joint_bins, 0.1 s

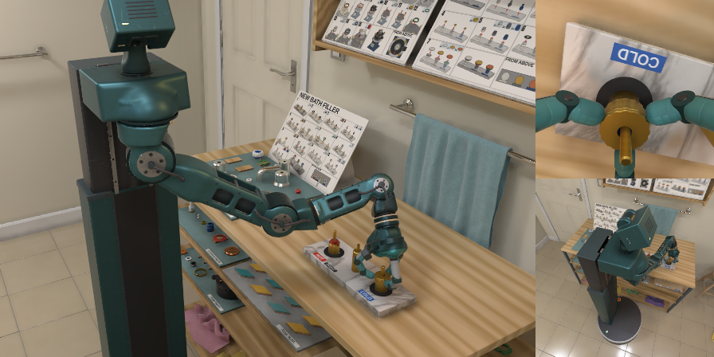R joints -70 52 56 -41 -102 -105, 332 500 51, -1 0 -100, -96 26 1, 39, tips 0 -28 135, 25 14 136, -23 13 136. Torso joints 558. Base. Camera 1197 -385 899, -77 48 -42, 52 85 1

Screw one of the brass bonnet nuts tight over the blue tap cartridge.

131 119 147 145 143 88 67 128 128 128 128 128 128 128 128 128 128 128 128 128
